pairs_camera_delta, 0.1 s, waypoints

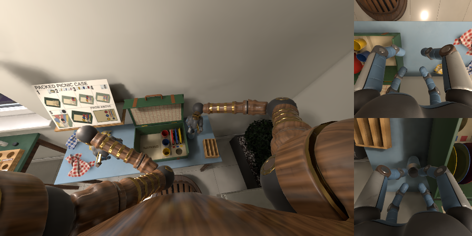R 140 89 1022, 0 54 84, -80 -51 32, 46, tips 0 -33 179, 33 0 179, 0 33 179, -33 0 179. L -418 227 786, 0 54 84, -61 67 -43, 65, tips 0 42 179, 42 0 179, 0 -42 179, -42 0 179. Base. Camera 1082, 0 -54 -84

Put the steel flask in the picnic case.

R: position x=+0 y=+3 z=+5 grip=-1 index index_x=-1 index_y=+0 index_z=+0 middle middle_x=+0 middle_y=-1 middle_z=+0 ring ring_x=+0 ring_y=+0 ring_z=+0 | L: position x=+0 y=+0 z=+0 rotation rx=+0.0 ry=-0.1 rz=+0.0 grip=+1 thumb thumb_x=+0 thumb_y=+0 thumb_z=+0 index index_x=+0 index_y=+0 index_z=+0 middle middle_x=+0 middle_y=+0 middle_z=+0 ring ring_x=+0 ring_y=+0 ring_z=+0 | base forward=+0 left=+0 turn_left=+0.0
